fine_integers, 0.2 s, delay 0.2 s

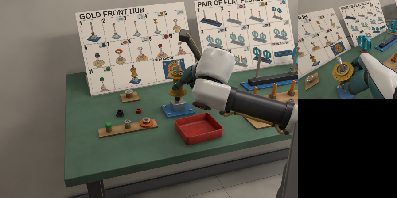R 451 -430 90, 70 -7 -71, -11 -99 0, 13, tips 15 27 124, 15 66 125, 7 44 73, -10 40 66, -21 39 59. Base. Camera 164 245 458, 44 -75 -50, -87 -49 -4
45141,-42955,9039,28636,-1539,11863,1348,1519,2653,12421,1542,6598,12531,671,4404,7349,-1010,4014,6554,-2146,3917,5911,0,0,0

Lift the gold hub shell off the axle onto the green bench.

45221,-42894,9965,28609,-1670,11851,0,1627,4312,11981,1773,5028,12081,675,4409,6914,-1007,4013,6126,-2046,3917,5611,4,0,-1
